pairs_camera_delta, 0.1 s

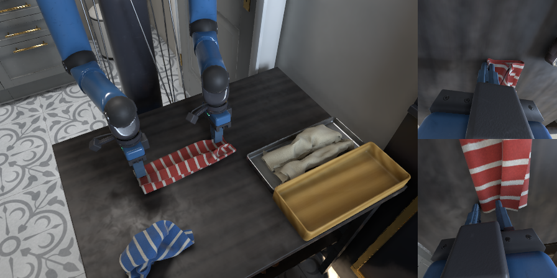R -208 85 945, 3 68 73, 46 64 -62, 35. L 26 -5 1029, 4 71 71, 46 62 -64, 3. Base. Camera 790, -1 -65 -76

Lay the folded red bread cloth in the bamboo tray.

R: position x=+1 y=+1 z=+2 | L: position x=+0 y=+3 z=+4 rotation rx=+0.3 ry=-0.2 rz=+0.2 grip=+2 | base forward=+0 left=+0 turn_left=+0.0
